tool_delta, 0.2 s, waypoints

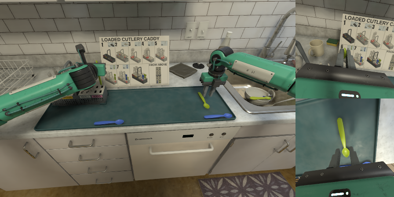R 316 462 559, 0 100 0, 100 0 7, 26. L -245 318 613, -8 26 96, 100 5 7, 7. Base. Head -3 41. Camera 1445, 0 66 75, 100 0 0

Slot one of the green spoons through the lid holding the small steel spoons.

R500499500500500500500 L496501501500500500493 B500500500
